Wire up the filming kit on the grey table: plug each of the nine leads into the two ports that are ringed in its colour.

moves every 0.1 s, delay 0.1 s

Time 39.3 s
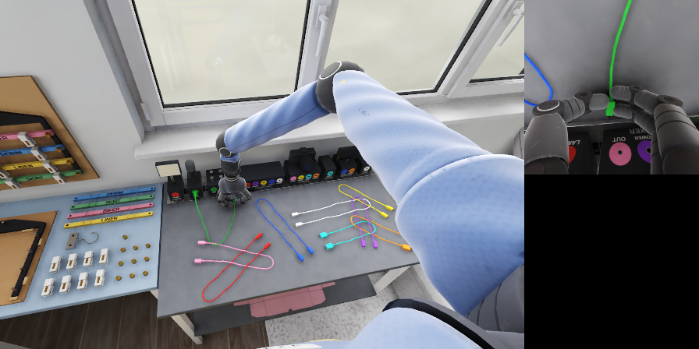C548 R474738417500600500400500497003t500485657i515507660m485513659e561582391 E484549

R496465489498495503500t500514492i500488493m500488494e478473503
R483468487497491504500
R468478485496488505500t500516491i500487492m500486493
R461491486496489504500t500517490i500485491m500484492
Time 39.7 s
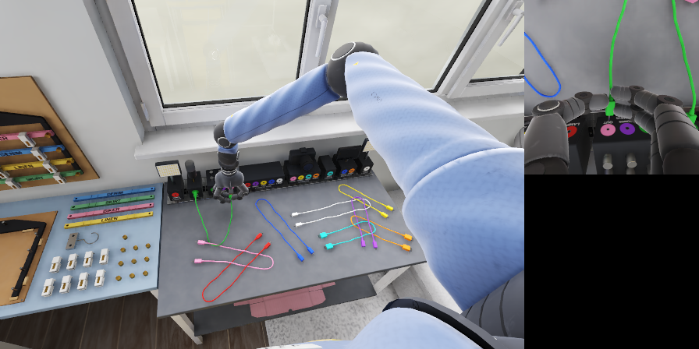C548 R468724412496600498401496488003t500485657i515507660m485513660e565572392 E484549

R463501491496492503500t500515492i500487493m500487493e434506494
R475509499t500513493i500489494m500488494e438508492
R486511506
R496507507t500514492i500488493m500487493
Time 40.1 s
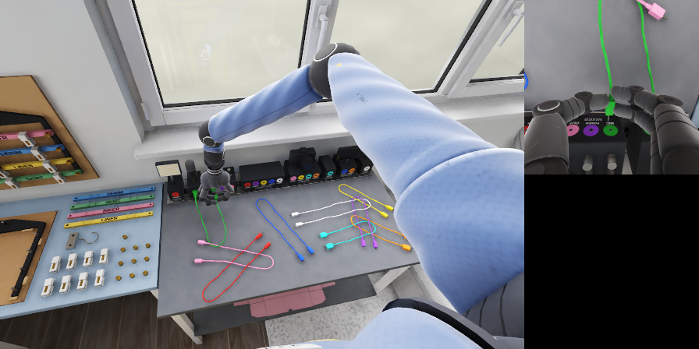C548 R455724409493600493403492479003t500485658i515508660m485513660e556572392 E484549

R500503503
R502501501
Rt500513493m500488494
hold
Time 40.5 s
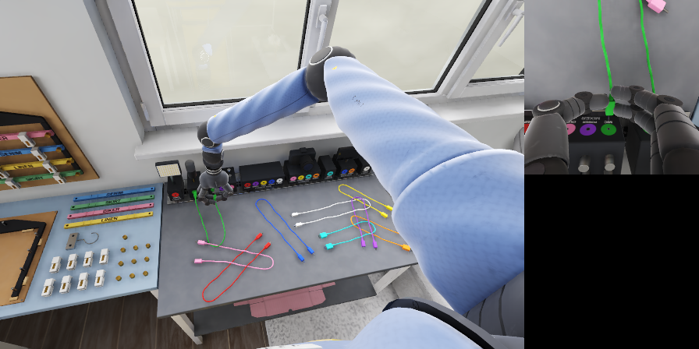C548 R454725411493599493403491479003t500485658i515508660m485513660e554574391 E484549

hold
R501503505500499500500
R500504509501498500500
R498504511501498500500
R498504511500498500500
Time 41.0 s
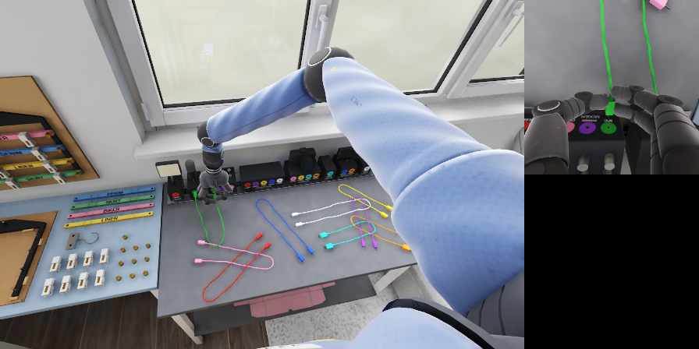C548 R454726412493600493403491478003t500484658i515508660m485513660e553574391 E484549

R499504509
R500504507
R501503505
R501503505
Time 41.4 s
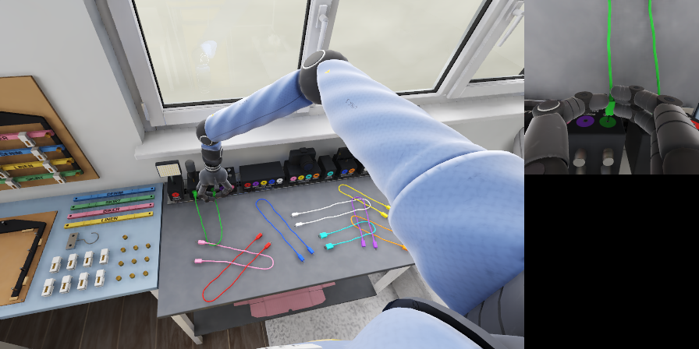C548 R452727416493599493403491477003t500484658i515508660m485513660e550576391 E484549

R501502505
R501502504
R501500504t500515492m500487493
R501500504t500516491i500486492m500485492
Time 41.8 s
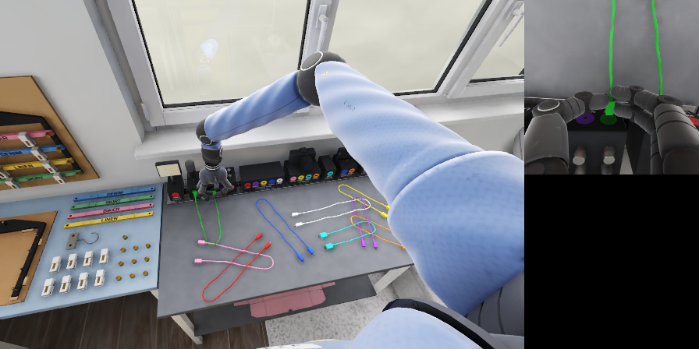C548 R452727418493599493403492477004t500484658i515508660m485513660e549576390 E484549

R501500504t500518489i500484491m500484491
Rt500519488i500484490m500483490
hold
hold
R501500506
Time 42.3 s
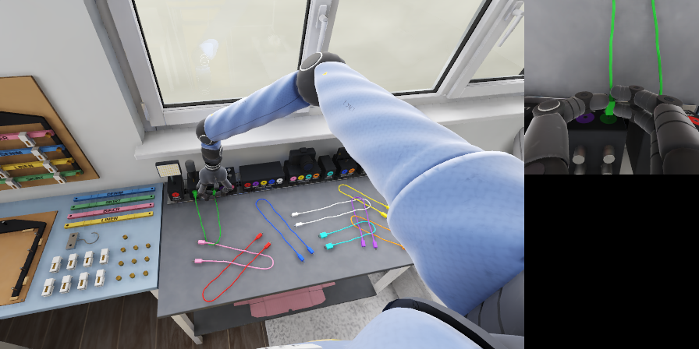C548 R452727418493599493403492477003t500485658i515507660m485513661e549576391 E484549

R500501509
R500501510
R500500510
R499500512
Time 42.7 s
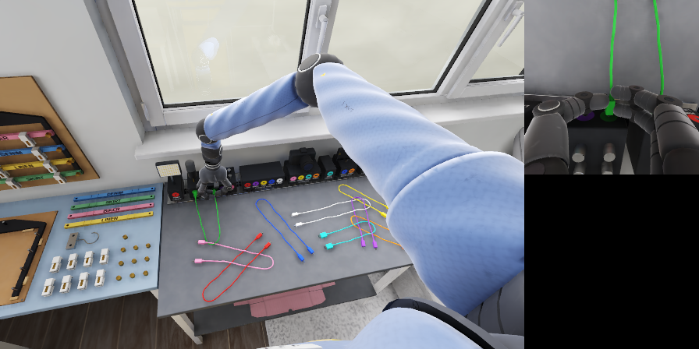C548 R452728420493599493403492477003t500485658i515508660m485513660e548577391 E484549

R499500514
R499499512495500499500
R499498511492500499500
R499500510501500500500e464511491
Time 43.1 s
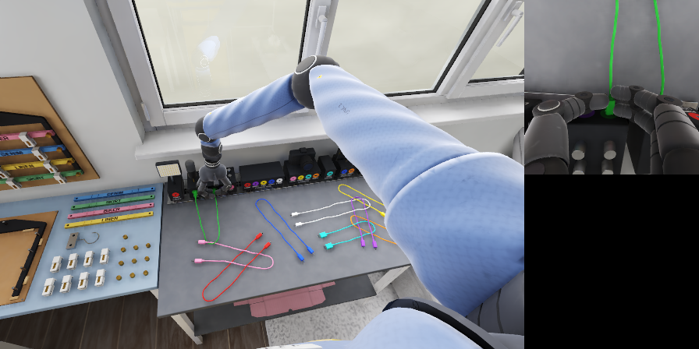C548 R451727422494599489403491476003t500485658i515507660m485513660e546578391 E484549

R500502509511501502500
R501502506508501502500
R501500504499501500500
R500500503
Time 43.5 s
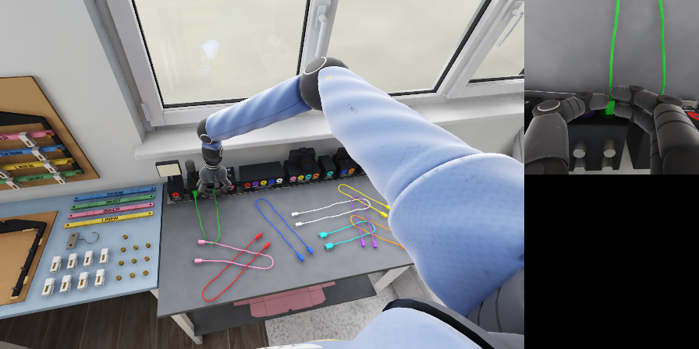C548 R451727422492600496403491476003t500485658i515507660m485513661e550579391 E484549

hold
hold
R501501501
R502501500
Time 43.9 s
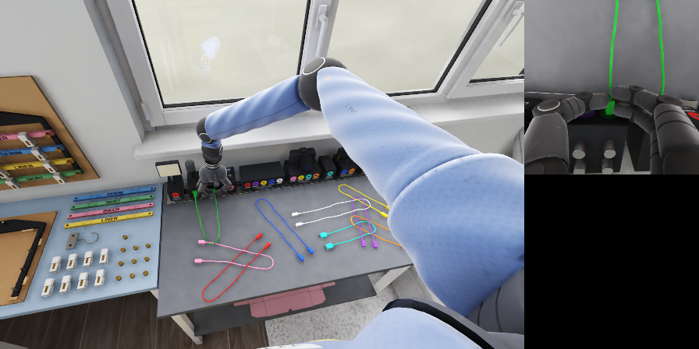C548 R452727421492600494403491476003t500485658i515507660m485513661e550579390 E484549

R502501499
hold
hold
hold
R501501501
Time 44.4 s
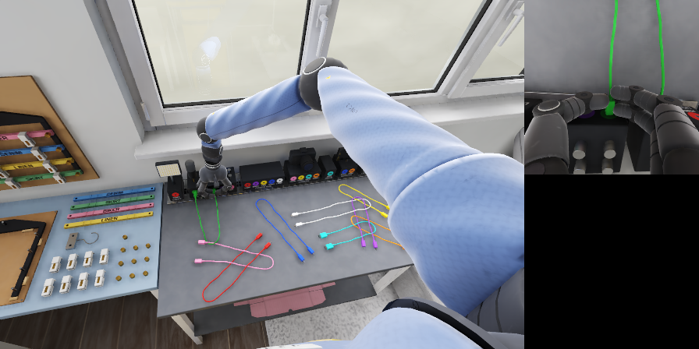C548 R452727420492600494403491476003t500485658i515507660m485513661e551579390 E484549

R501501502t500513492i500491494m500489493
Rt500501498i500505498m500501497
Rt500492501i500514500m500509499
R501501501t500491501i500515500m500509499
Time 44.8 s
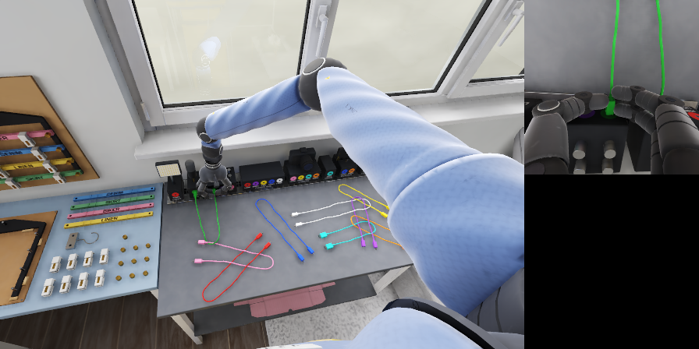C548 R452727421493600494403491476005t500484658i515509660m485514661e550579390 E484549

R501499498t500491502m500509500
R504493489t500497500i500505501m500507501
R507485479
R510479469500503500500m500499500e483485501
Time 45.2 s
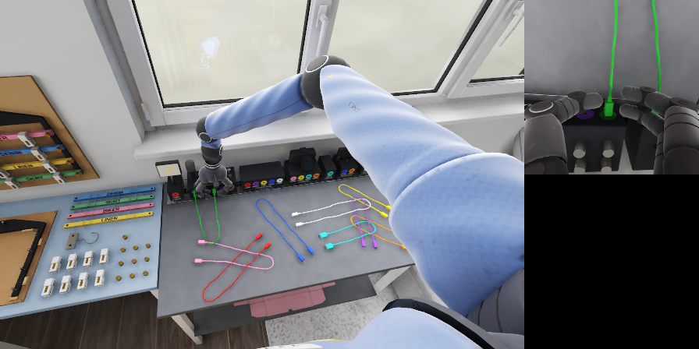C548 R452725418493600494403491476026t500475659i515523660m485525660e552578390 E484549

R516476464499507499500i500499500
R531481467499512499500
R547487474500516499500
R557494483500518499500e517497501
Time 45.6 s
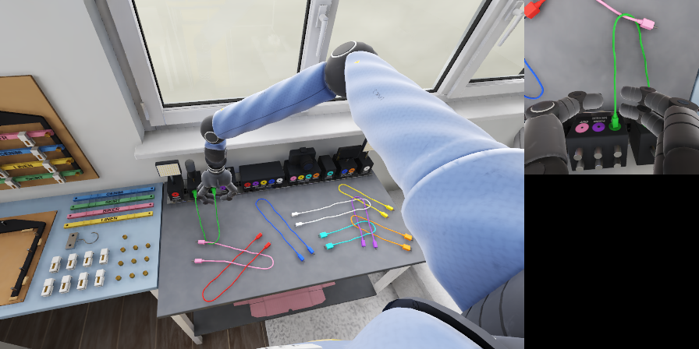C548 R461715404493600495401492489025t500476659i515523660m485523660e565572393 E484549

R561499489499519498500e515497500
R563502493499519498500e519501498
R561502493499518499500e519502497
R560502493499518499500e517500497
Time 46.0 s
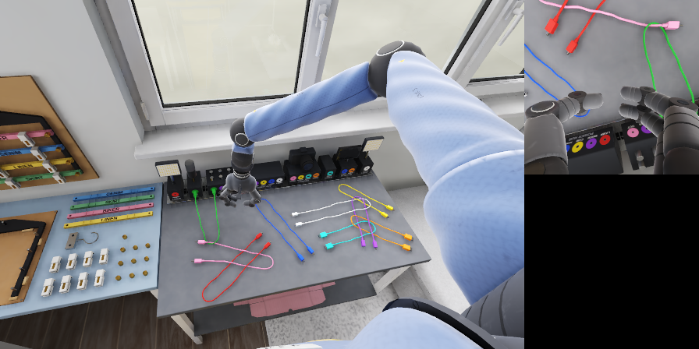C548 R485714399494600498401494516025t500476659i515522660m485523660e589571391 E484549

R560502492499518498500e516498497
R562502492500519498500e517497496
R561502492500518498500e519496495
R560502493499518499500e519496494
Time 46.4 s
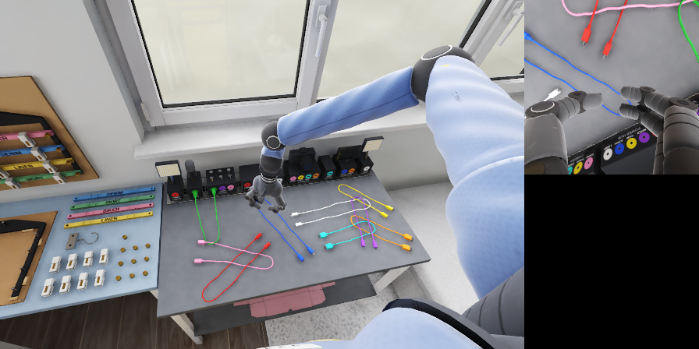C548 R507714397495600499408496539025t500476659i515522660m485523660e612571385 E484549

R560502493499519499500e519496493
R561501493499519499500e517493493
R559502492499518498500
R560502493499518498500
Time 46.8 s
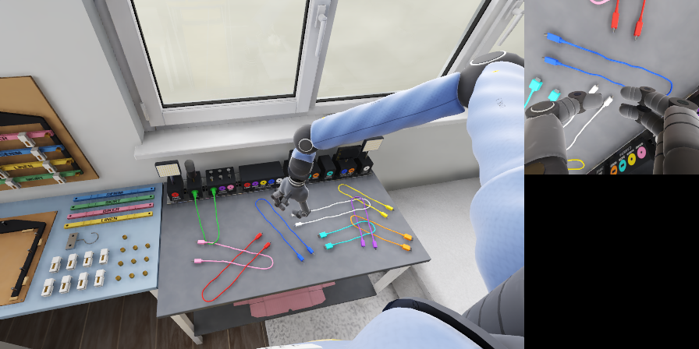C548 R534714393496600500423497564025t500476659i515522660m485523660e633570376 E484549

R560503492498518499500
R559503492498518499500e517494489
R559505493499519499500e516492489
R558506493499519499500e516492488
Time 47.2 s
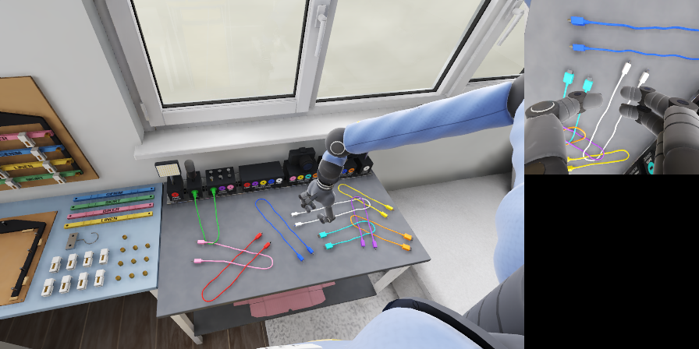C548 R559715390498600499443500582025t500476659i515522660m485523660e652570363 E484549

R560508492498519499500e517494486
R558507493498518499500e519493484
R559508493498518499500e518494483
R558508492499518499500e518492482
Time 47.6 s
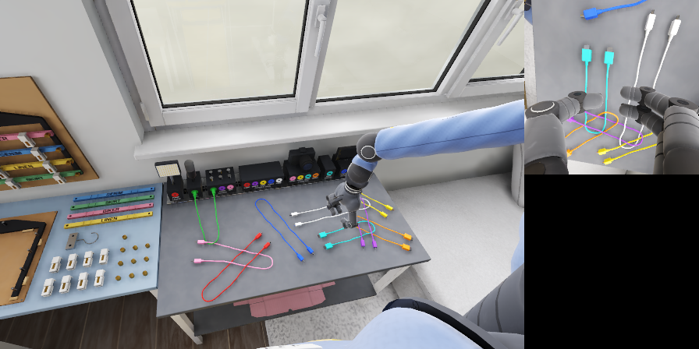C548 R581716388499600498464502593025t500476659i515522660m485523660e667568350 E484549

R559509492499519499500
R558508493498519500500
R558508493498518500500
R558508493498518499500
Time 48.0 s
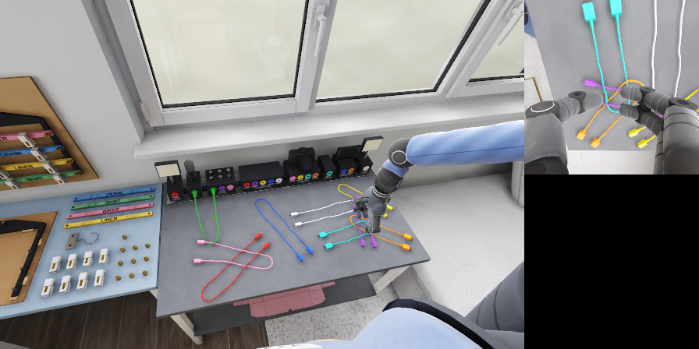C548 R609719385499600496493504600025t500476659i515522660m485523660e679567336 E484549

R559508492498519499500e517490476
R558508493499519500500e516489476
R560509492498519500500
R557509493498518500500
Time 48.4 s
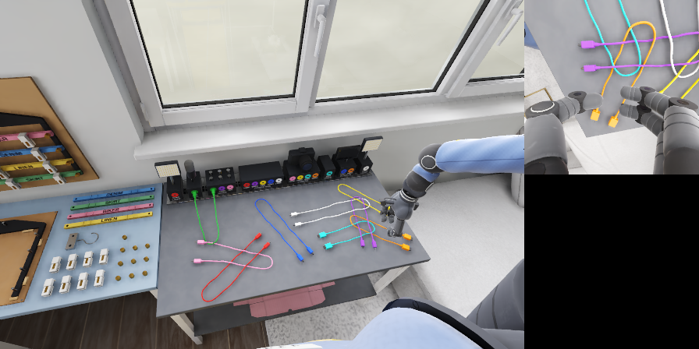C548 R630721382498600495517505598025t500476659i515522660m485523660e687565324 E484549

R553509493498517500500
R544508494499514500500
R535507496499511500500
R519505498499507500500
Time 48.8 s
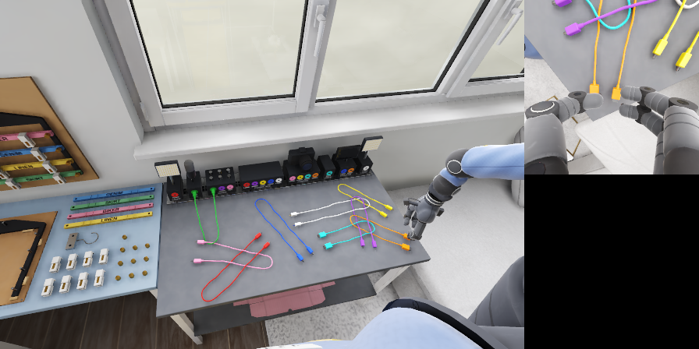C548 R654723379496600493541508591025t500476659i515522660m485523660e691565317 E484549

R506504499
hold
hold
R497514502500499500500
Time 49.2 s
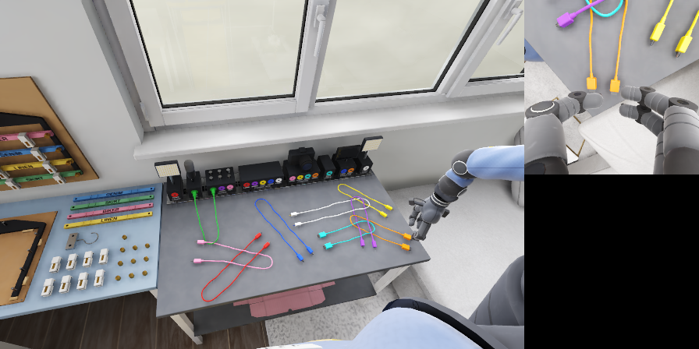C548 R657723379496600493544508589025t500476659i515522660m485523660e691565315 E484549

R495524505
R493531506500499500500
R494531505500499500500
R497526503
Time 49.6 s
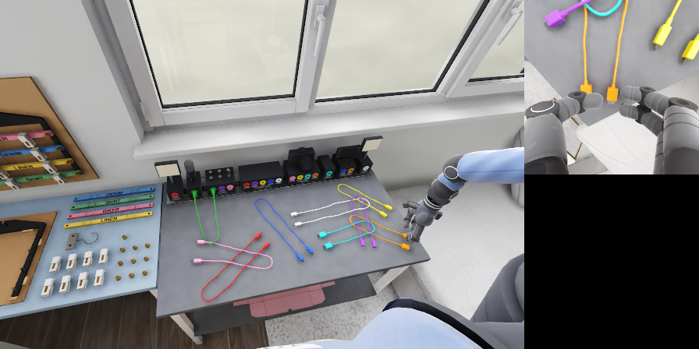C548 R655730380496600493543508590025t500476659i515522660m485523660e688568321 E484549

R500520501
R503512503
R504507506
R504504509
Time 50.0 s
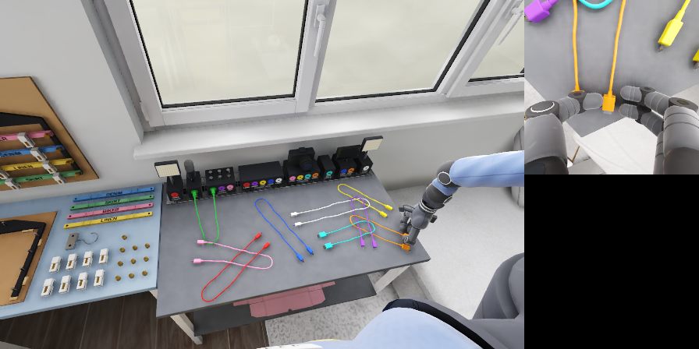C548 R655737382497600493542507590025t500476659i515522660m485523660e685572325 E484549

R504505508
R503507505
R502508502
R501508501t500501501
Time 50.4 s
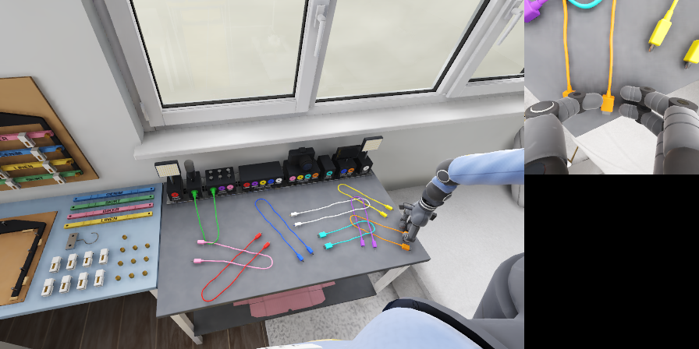C548 R656738384497600493542508590025t500475658i515522660m485523660e684573327 E484549

hold
hold
Ri500501500
hold
